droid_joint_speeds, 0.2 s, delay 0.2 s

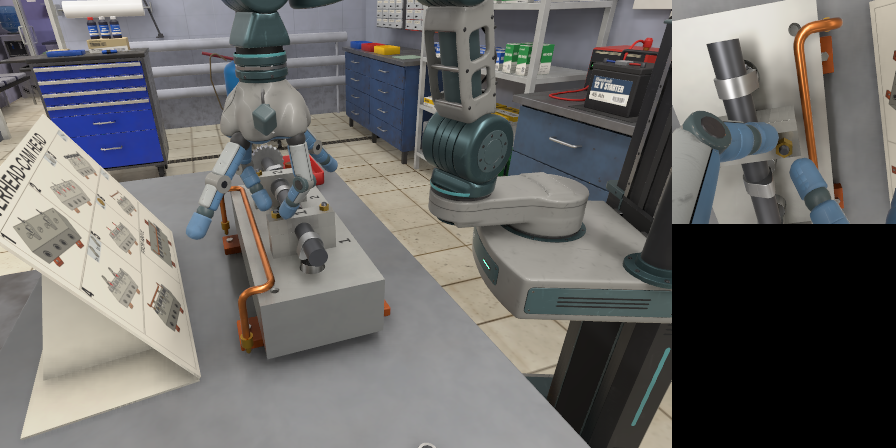R joints -11 -25 7 93 1 80 67, 512 238 180, 0 0 -100, 85 -53 0, 20, tips 0 -19 157, 124 0 138, 0 20 157, -124 0 138. Torso joints 546. Base. Camera 386 738 413, 8 -88 -47, -100 -8 -3

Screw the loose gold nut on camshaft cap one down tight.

[0.23, -0.31, 0.09, -0.11, -0.03, 0.01, -2.10, 0.87, 0.000, 0.000, 0.000, 0.000, 0.000, 0.000, 0.000, 0.000, 0.000, 0.000, 0.000, 0.000, 0.000, 0.000, 0.000, 0.00]
